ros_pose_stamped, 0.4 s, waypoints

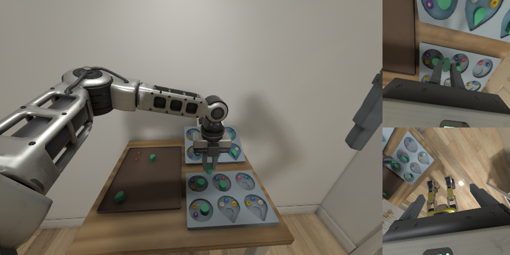R 344 -138 334, 0 0 -100, 0 -100 0, 110. L 474 146 77, 0 0 -100, 47 -88 0, 20. Base. Camera 121 40 431, 78 39 -49, 44 -90 0
right_pose: {position: {x: 0.3437, y: -0.1378, z: 0.3338}, orientation: {x: 1.000, y: 0.000, z: 0.001, w: 0.000}}
right_gripper: {position: 0.1100}
left_pose: {position: {x: 0.4744, y: 0.1461, z: 0.0773}, orientation: {x: -0.970, y: -0.242, z: 0.001, w: 0.001}}
left_gripper: {position: 0.0198}
base: {forward: 0.0000, left: 0.0000, turn_left: 0.000}

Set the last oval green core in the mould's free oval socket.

right_pose: {position: {x: 0.3439, y: -0.1380, z: 0.3337}, orientation: {x: 1.000, y: 0.000, z: 0.000, w: 0.000}}
left_pose: {position: {x: 0.5005, y: 0.0536, z: 0.0706}, orientation: {x: -0.975, y: -0.220, z: -0.001, w: -0.001}}
left_gripper: {position: 0.0158}
base: {forward: -0.0001, left: 0.0000, turn_left: 0.000}
